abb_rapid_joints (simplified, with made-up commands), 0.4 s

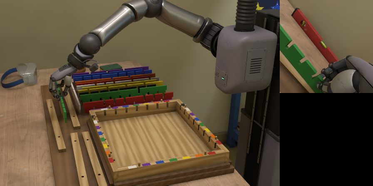R joints 122 17 39 72 -79 -35 52, 672 -82 119, 8 0 -100, 100 3 8, 1, tips 13 33 104, 20 47 105, 4 47 105, -8 30 53. Torso joints 759. Base. Camera 751 1098 636, -26 -88 -40, -96 29 0
MoveAbsJ [122.3,16.8,38.6,71.9,-78.8,-35.5,52.0], v10, fine, tool0;
g_MoveTo 0.6;
Set_thumb [12.8,33.5,104.4];
Set_index [20.3,46.9,105.0];
Set_middle [4.5,46.5,105.4];
Set_ring [-7.9,29.8,52.6];
Set_torso [759.3];
Set_base [0.0,0.0,0.0];

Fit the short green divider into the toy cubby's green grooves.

MoveAbsJ [128.0,25.2,46.2,90.3,-77.1,-31.4,34.6], v300, fine, tool0;
g_MoveTo 0.0;
Set_thumb [15.0,53.4,95.6];
Set_index [18.2,38.4,101.6];
Set_middle [4.3,37.1,100.6];
Set_ring [-8.0,29.8,52.7];
Set_base [-0.2,-0.1,0.0];
